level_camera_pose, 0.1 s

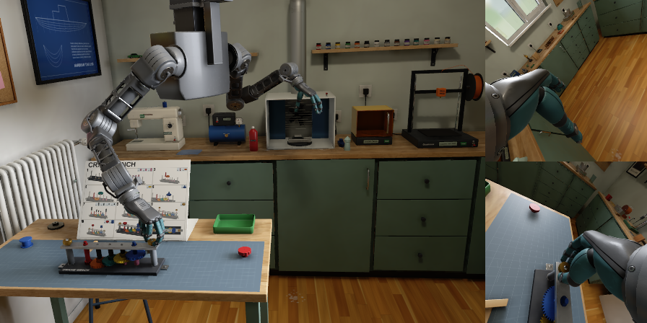R -308 560 1104, -1 100 0, 86 1 -51, 24, tips 15 27 124, 24 65 125, 5 66 124, -11 43 55. L 300 306 1902, 0 100 0, -81 0 58, 96, tips 15 12 123, 21 -106 124, 4 -106 125, -13 -107 122. Base. Camera 660, -1 28 96, 100 5 0
R423640526499600500586501449024t500500500i500500500m500500500r500500500 L575577726500600500419500558096t500500500i500500500m500500500r500500500 B500500500

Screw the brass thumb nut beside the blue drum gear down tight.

R423640526499600500600501490031t500497500i500504500m500504500 L575577725
